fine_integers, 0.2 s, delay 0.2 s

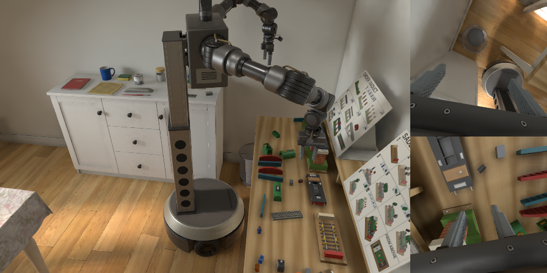R 464 -420 899, 0 0 -100, -97 26 0, 43. L 481 439 1060, 0 0 -100, 0 -100 0, 110. Base. Camera -54 -1458 1716, 5 84 -54, 100 -7 -3
46358,-41965,89921,19140,-24911,-37,4289,48115,43946,105985,31415,2,6,11000,0,0,0

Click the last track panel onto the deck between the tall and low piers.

45974,-42968,86822,19152,-24921,24,4289,48167,44013,105917,31414,11,2,11000,3,-1,1
